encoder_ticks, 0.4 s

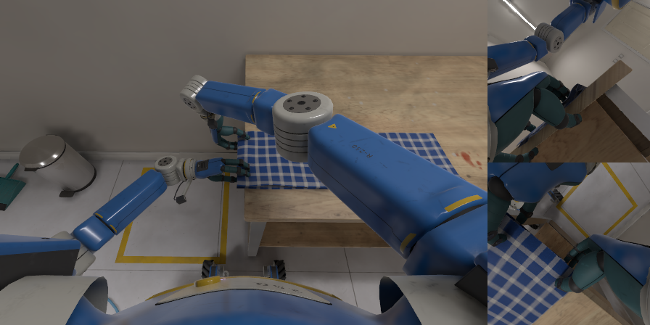R joints 77 -4 -84 34 70 -91 -34, 563 7 868, 0 -87 -50, 0 50 -87, 36, tips 15 19 125, 21 70 125, 4 70 125. L joints 14 31 -37 81 140 -63 -110, 430 7 869, 0 -87 -50, 0 50 -87, 35, tips 15 -23 124, 21 -73 126, 4 -73 126. Torso joints 667. Base. Head 0 58. Camera 121 1 1443, 53 0 -85, 0 -100 0
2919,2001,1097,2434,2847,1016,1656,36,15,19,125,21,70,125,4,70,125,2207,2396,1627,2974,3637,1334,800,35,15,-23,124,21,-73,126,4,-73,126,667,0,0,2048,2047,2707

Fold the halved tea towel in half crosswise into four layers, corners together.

2923,2021,1102,2469,2848,1005,1670,28,15,20,124,21,62,125,4,63,125,2206,2403,1629,2994,3632,1345,814,30,15,-28,124,21,-73,125,4,-73,125,667,0,0,2048,2047,2707
